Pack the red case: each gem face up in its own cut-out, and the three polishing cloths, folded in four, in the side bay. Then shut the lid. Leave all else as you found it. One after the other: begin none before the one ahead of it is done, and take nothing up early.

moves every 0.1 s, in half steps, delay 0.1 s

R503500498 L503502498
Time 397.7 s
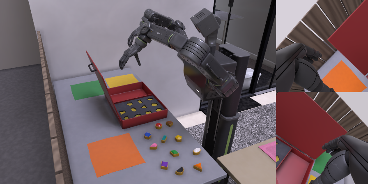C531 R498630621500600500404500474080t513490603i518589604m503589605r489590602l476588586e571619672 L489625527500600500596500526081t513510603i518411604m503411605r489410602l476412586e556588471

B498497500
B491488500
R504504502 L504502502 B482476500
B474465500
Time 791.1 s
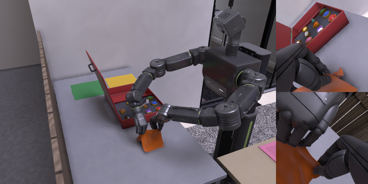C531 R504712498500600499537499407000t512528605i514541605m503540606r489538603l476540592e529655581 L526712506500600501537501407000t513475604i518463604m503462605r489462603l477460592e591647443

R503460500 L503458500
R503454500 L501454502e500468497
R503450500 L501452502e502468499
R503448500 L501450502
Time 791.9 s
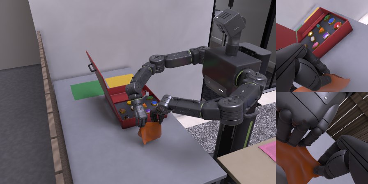C531 R504699498500600499537499407000t512528605i514541605m503540606r489538603l476540592e528648583 L526699506500600501537501407000t513475604i518463604m503462605r489462603l477460592e592640442

hold
hold
hold
hold
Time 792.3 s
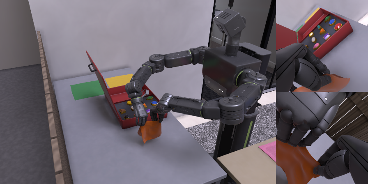C531 R504698498500600499537499407000t512528605i514541605m503540606r489538603l476540592e528648583 L526698506500600501537501407000t513475604i518463604m503462605r489462603l477460592e592640442

hold
hold
hold
hold
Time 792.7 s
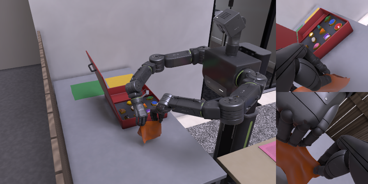C531 R504698498500600499537499407000t512528605i514541605m503540606r489538603l476540592e528648583 L526698506500600501537501407000t513475604i518463604m503462605r489462603l477460592e592640442

hold
R504482502 L504482502
R507462502 L505462504
R507444502e498462507 L505444504
R507438502 L505438504
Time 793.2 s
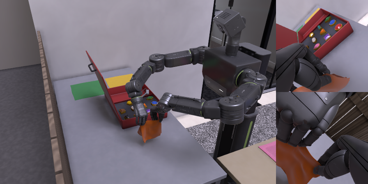C531 R504695498500600499537499407000t512528605i514541605m503540606r489538603l476540592e528646584 L526695506500600502537502407000t513475604i518463604m503462605r489462603l477460592e593638442

R504438502 L504438502
R503444500 L504444502e501470502
R501460502 L503460500
hold
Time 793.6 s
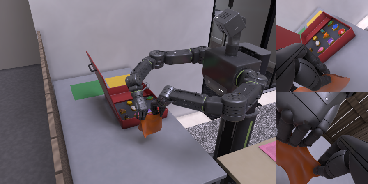C531 R505686498500600499537499407000t512528605i514541605m503540606r489538603l476540592e528640584 L527686506500600501537501407000t513475604i518463604m503462605r489462603l477460592e594634442

hold
L501498502
hold
hold
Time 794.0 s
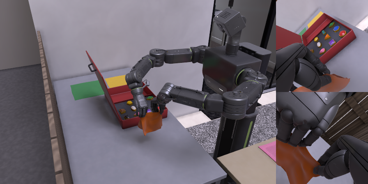C531 R505684498501600499537499407000t512528605i514541605m503540606r489538603l476540592e528639584 L527684506500600501537501407000t513475604i518463604m503462605r489462603l477460592e594633442

hold
hold
B500496500
B500489500
B500480500
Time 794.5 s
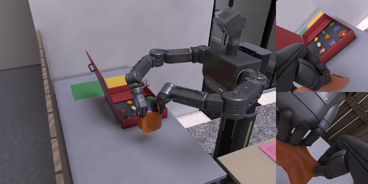C531 R504684499500600499537499407000t512528605i514541605m503540606r489538603l476540592e527639586 L526684507500600502537502407000t513475604i518463604m503462605r489462603l477460592e593633443

B500471500
B500463500
B500456500
B500449500
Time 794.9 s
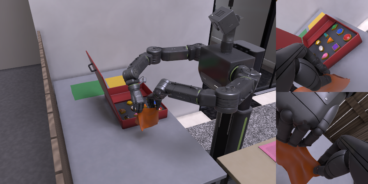C531 R499684513500600499537499407000t512528605i514541605m503540606r489538603l476540592e522639599 L521684521500600502537502407000t513475604i518463604m503462605r489462603l477460592e588633457

B500443500
B500438500
B500434500
B500430500
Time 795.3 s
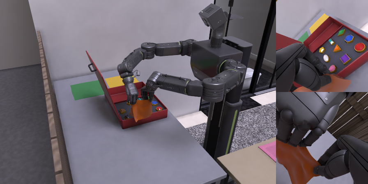C531 R490684536500600499537499407000t512528605i514541605m503540606r489538603l476540592e513639622 L512684544500600502537502407000t513475604i518463604m503462605r489462603l477460592e579633480

B500427500
B500426500
B500425500
B500426499
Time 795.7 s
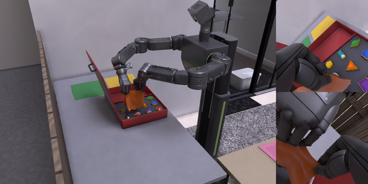C531 R479684564500600499537499407000t512528605i514541605m503540606r489538603l476540592e502639650 L501684572500600501537501407000t513475604i518463604m503462605r489462603l477460592e568633508

B500427499
B500430500
B500434500
B500439500
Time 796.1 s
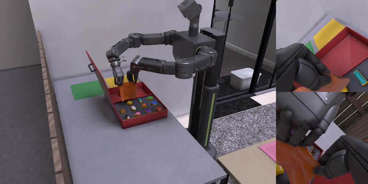C531 R469684588501600499537499407000t512528605i514541605m503540606r489538603l476540592e494639671 L491684596500600501537501407000t513475604i518463604m503462605r489462603l477460592e559633528

B500444500
B500450500
B500457500
B501465500
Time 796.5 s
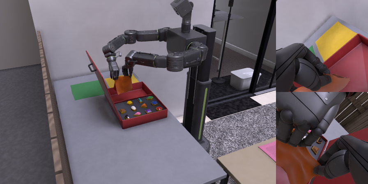C531 R460684611501600499537499407000t512528605i514541605m503540606r489538603l476540592e484639697 L482684619500600501537501407000t513475604i518463604m503462605r489462603l477460592e549633554

B501473500
B500481500
B499489500
hold
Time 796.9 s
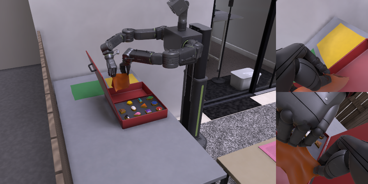C531 R457684618501600499537499407000t512528605i514541605m503540606r489538603l476540592e481639704 L479684626500600501537501407000t513475604i518463604m503462605r489462603l477460592e546633561

hold
hold
hold
hold
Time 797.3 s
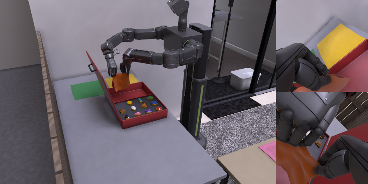C531 R457684618500600499537499407000t512528605i514541605m503540606r489538603l476540592e480639705 L479684626500600502537501407000t513475604i518463604m503462605r489462603l477460592e546633562

hold
R503500500
hold
hold
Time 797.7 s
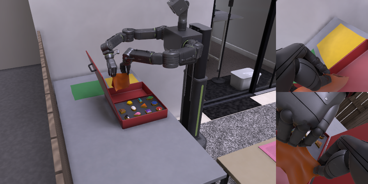C531 R457684618500600499537499407000t512528605i514541605m503540606r489538603l476540592e481639705 L479684627500600501537501407000t513475604i518463604m503462605r489462603l477460592e546633562

hold
hold
hold
hold
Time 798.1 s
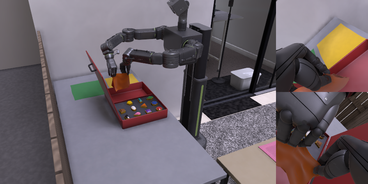C531 R457684618500600499537499407000t512528605i514541605m503540606r489538603l476540592e481639705 L479684627500600501537501407000t513475604i518463604m503462605r489462603l477460592e546633562

hold
hold
hold
hold
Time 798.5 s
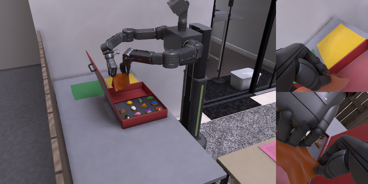C531 R457684618500600499537499407000t512528605i514541605m503540606r489538603l476540592e481639705 L479684627500600501537501407000t513475604i518463604m503462605r489462603l477460592e546633562

hold
hold
hold
R496514518 L496514518
R489528533 L489528533
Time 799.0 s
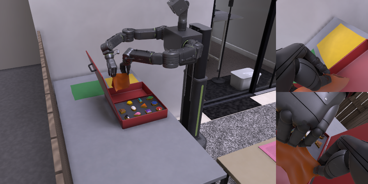C531 R457684618500600499537499407000t512528605i514541605m503540606r489538603l476540592e480640705 L479684627500600502537501407000t513475604i518463604m503462605r489462603l477460592e546633562

R484542549 L484544549498500501500
R482552556 L480552554
R482558556 L482558556
R482562553 L482560553
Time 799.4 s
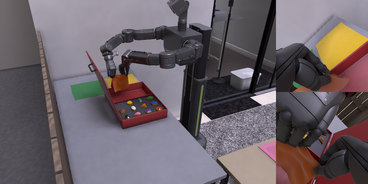C531 R454691626500600499537499407000t512528605i514541605m503540606r489538603l476540592e480644711 L476691634500600501537501407000t513475604i518463604m503462605r489462603l477460592e540636567

R484562546 L484562546e464524536
R488560538 L487562537
R491556529 L493556528
R495548516e503516508 L497548517
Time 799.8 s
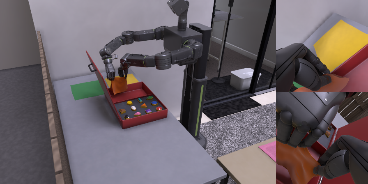C531 R452699632501600499537499407000t512528605i514541605m503540606r489538603l476540592e479648715 L474699640500600501537501407000t513475604i518463604m503462605r489462603l477460592e536639571

R501544504 L501542504
R504538492 L505540494
R510536480 L509536481
R513534473 L513536473
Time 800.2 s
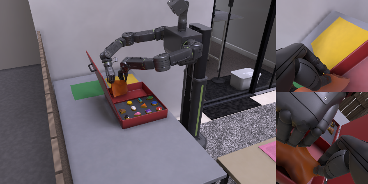C531 R452706632501600499537499407000t512528605i514541605m503540606r489538603l476540592e480651714 L474706640500600501537501407000t513475604i518463604m503462605r489462603l477460592e535644572

R516536468 L516536468
R517536465 L517536463
R519538461 L519538461
R518540460 L518540460e520516480
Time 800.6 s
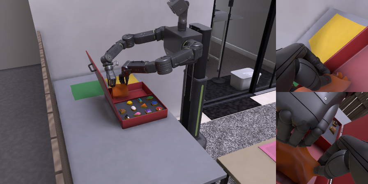C531 R454712627501600499537499407000t512528605i514541605m503540606r489538603l476540592e481654710 L476712635499600501537501407000t513475604i518463604m503462605r489462603l477460592e538647569

R521542457 L519542459
R519542459 L519544459
R519542459 L519544459
R519544459 L519544459
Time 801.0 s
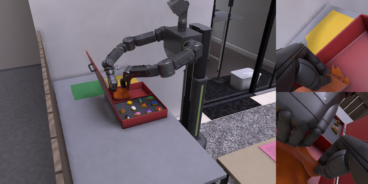C531 R457718620501600499537499407000t512528605i514541605m503540606r489538603l476540592e483658703 L478718629499600501537501407000t513475604i518463604m503462605r489462603l477460592e542650566

R518542457 L518544457
R519542459 L519542459
R518538460 L518538460
R518534464 L516532464
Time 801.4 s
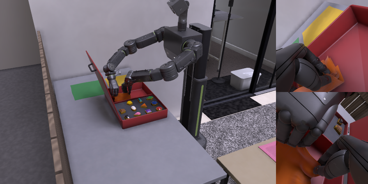C531 R459724614501600499537499407000t512528605i514541605m503540606r489538603l476540592e486662695 L481724622499600501537501407000t513475604i518463604m503462605r489462603l477460592e546654563

R513522473 L513524473
hold
hold
R503502500
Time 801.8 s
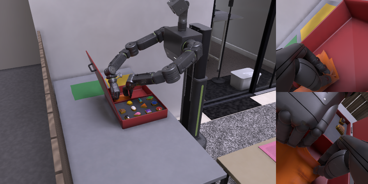C531 R460727610501600499537499407000t512528605i514541605m503540606r489538603l476540592e488664691 L482727619499600501537501407000t513475604i518463604m503462605r489462603l477460592e548656562

hold
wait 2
R501502502
R503504498 L503504498
R505506494 L505506494
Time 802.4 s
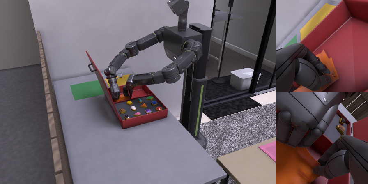C531 R461727610500600499537499407000t512528605i514541605m503540606r489538603l476540592e488664691 L482727619499600501537501407000t513475604i518463604m503462605r489462603l477460592e548656562

R507506490 L506508491
R506508488 L506508488
R506508488 L506508488
R506508488 L506508488
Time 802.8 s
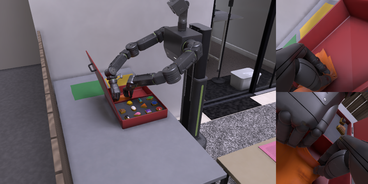C531 R461728608501600499537499407000t512528605i514541605m503540606r489538603l476540592e489665689 L483728617499600501537501407000t513475604i518463604m503462605r489462603l477460592e549657561

R507508490 L506508488
R507508490 L508508487
R509508488 L508508487
R508508487 L508510487e505498496
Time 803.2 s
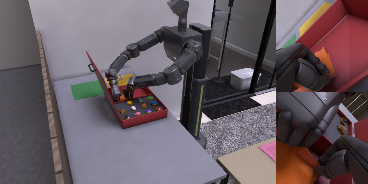C531 R462729607501600499537499407000t512528605i514541605m503540606r489538603l476540592e490665686 L484729615499600501537501407000t513475604i518463604m503462605r489462603l477460592e550657560

R508508487 L509510488
R508508487 L507508490
L506506491
hold
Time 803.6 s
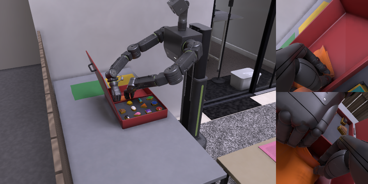C531 R463730604501600499537499407000t512528605i514541605m503540606r489538603l476540592e492666683 L485730613499600501537501407000t513475604i518463604m503462605r489462603l477460592e551657559

L502502499
hold
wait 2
R497488510 L497488510
R493472520 L493472520
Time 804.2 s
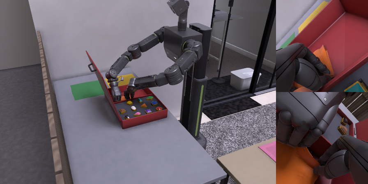C531 R463730604501600499537499407000t512528605i514541605m503540606r489538603l476540592e492666683 L485731612499600501537501407000t513475604i518463604m503462605r489462603l477460592e551657559

R486448538e460464557 L486448538
R480430554e453450577 L480430554
R473416572 L474416569
R469412583 L470412581
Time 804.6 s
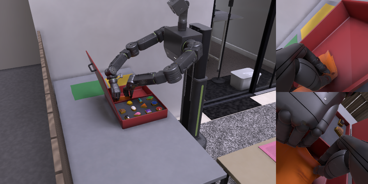C531 R461723609500600499537499407000t512528605i514541605m503540606r489538603l476540592e486660693 L482723618499600501537501407000t513475604i518463604m503462605r489462603l477460592e548652561

R468416591 L466416589e447450539
R466426592 L466426592e446454545
R468440588 L468442588e447462549
R472454580 L472456580e454474546
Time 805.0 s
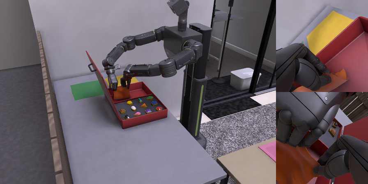C531 R455710622500600499537499407000t512528605i514541605m503540606r489538603l476540592e481653708 L477710631500600501537501407000t513475604i518463604m503462605r489462603l477460592e540645567

R477472564 L477474564e462482540
R486488548 L484486546
R491500529 L491500529
R496508515 L497508512
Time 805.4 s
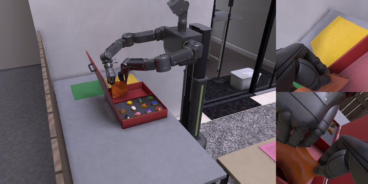C531 R452706632500600499537499407000t512528605i514541605m503540606r489538603l476540592e480652715 L473706640500600501537501407000t513475604i518463604m503462605r489462603l477460592e535643573

R501518502e501502492 L502518499
R506524491 L506526491
R510530480 L510532480
R513534473 L514536475
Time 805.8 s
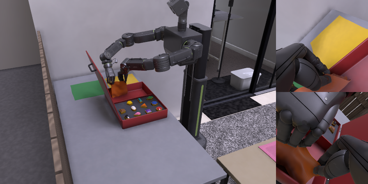C531 R452708632501600499537499407000t512528605i514541605m503540606r489538603l476540592e480653714 L473708641499600501537501407000t513475604i518463604m503462605r489462603l477460592e535644573

R515538467 L515538467
R516540464 L517540465
R519544461 L519544461
R518544460 L518544460
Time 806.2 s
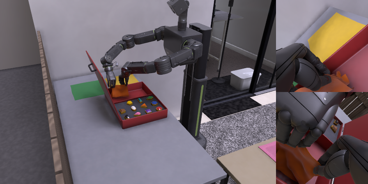C531 R453714627501600499537499407000t512528605i514541605m503540606r489538603l476540592e481656708 L475714636499600501537501407000t513475604i518463604m503462605r489462603l477460592e538648570

R519546459 L519546459
R519546459 L518546457
R519546459 L519548459
R519546461 L518548460
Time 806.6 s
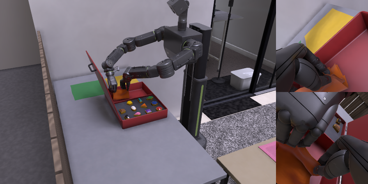C531 R456721621501600499537499407000t512528605i514541605m503540606r489538603l476540592e484660701 L478721629499600501537501407000t513475604i518463604m503462605r489462603l477460592e542653566

R519544461 L519546461
R517542463 L517542463
R516538464 L517538465
R517534465 L515534467
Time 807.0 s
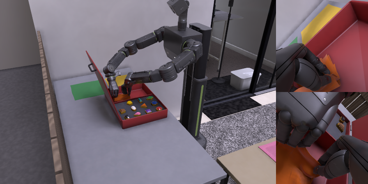C531 R458727615501600499537499407000t512528605i514541605m503540606r489538603l476540592e487664694 L480727623499600501537501407000t513475604i518463604m503462605r489462603l477460592e545657564

R516528468 L513530468
R516524471 L513524471
R510516480 L512518479
R506510488
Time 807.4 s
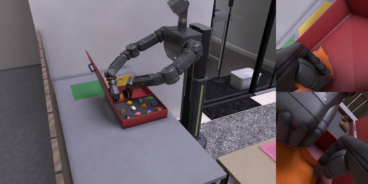C531 R461732610501600499537499407000t512528605i514541605m503539606r489538603l476540592e490667688 L482732618499600501537501407000t513475604i518463604m503463605r489462603l477460592e548659562

hold
hold
hold
hold
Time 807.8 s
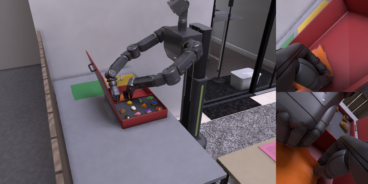C531 R461732609500600499537499407000t512528605i514541605m503539605r489538603l476540592e491667687 L483733617499600501537501407000t513475604i518463604m503462605r489462603l477460592e548660562

R502502503t502521492i502489495m501496497r500502500l500501500 L501498502t501485495i499506497m501503498r500499500l500499500e497494500
R502498503t501511496i503498499m500503499r500507500l499506500 L501496502t501491498i500497501m501495500r500493500l499494501e497492500
R501498502t500501499i503509501m500512501r500512500l499513500 L502494499t500497500i500487502m500488500r500487500l499489501e494490499
R502496499t500496499i502514501m500512500r500513500l500516501 Lt500500501i499484502m501490499r500487500l500487500
R504494495t500494500i501511500m500511500l501509500e500490493 L502494493t500503501i499483501m500489500r500491500
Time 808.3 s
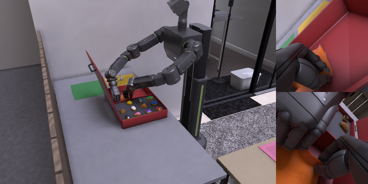C531 R461732609500600499537499407004t513530604i517546606m503547606r489547602l476549592e491667687 L483732617499600501537501407004t513472604i518456605m503454605r489453602l476452592e548659562

R506492491t500496500i501505499m500505499r500505500l501504499 L507492490i499493500l501494499
R508490487m500501500 L509490486t500501500
R509488486 L508488484m500499500
R508482487 L508482487i500501500
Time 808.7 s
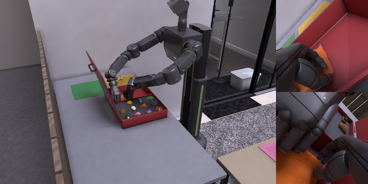C531 R462730607501600499537499407016t513525604i518554605m504554605r489554602l477556591e491665685 L484730615499600501537501407016t513475605i517446605m503446605r489446602l477444591e550657561

R506474491t500498500i500501500m500502500r500502500l500502500 L506476491t500502500i500499500m500499500r500498500l500498500
R503462498m500502500 L503462498
R502448503t500497500i500503500m500503500r500503500l500503500 L500450503t500502500i500498500m500498500r500497500l500498500
R500432507t500496500i500504500m500504500r500504500l500504500 L499432508t500504500i500496500m500496500r500496500l500496500
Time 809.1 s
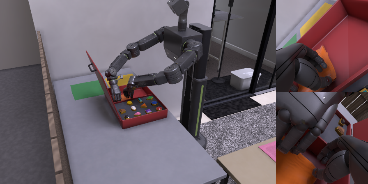C531 R462725605500600499537499407020t513523604i518555605m504556605r489556602l476558591e490663686 L484725614499600501537501407019t513477605i517445605m503445605r489444602l477442591e551655559

R498418511m500503500 L498418511t500502500i500498500m500498500r500498500l500498500
R498408514t500494500i500506500m500506500r500506500l500506500e472444533 L497408512t500507500i500494500m500493500r500494500l500494500e501448494
R498408514t500495500 L497410512r500494500l500495500e501450494
R498432511 L497432510i500496500e500462497
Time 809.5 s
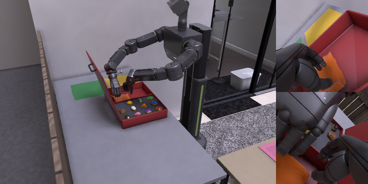C531 R461712607500600499537499407032t512517604i518562605m503562605r489562602l476564592e485655692 L483712615499600501537501407032t513483605i517439606m503438605r489438603l477436591e551648558

R500460507 L500460507e496476501
Le500492500
hold
hold
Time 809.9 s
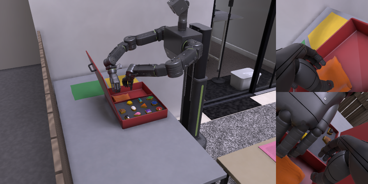C531 R461707608500600499537499407034t512516604i518563605m503563605r489563602l476565591e484652693 L483707616499600501537501407035t513484605i517437606m503437605r489436603l477435591e551645558

hold
hold
R495496521501508502500t500497500i499503500m500503500r500503500l500503500 L505496506499492498500t500502500i500498500m500499500r500499500l500498500
R489490543501514502500t500494500i499506500m500506500r500506500l500506500 L509492513499484498500t500506500i500494500m500495500r500495500l500496500
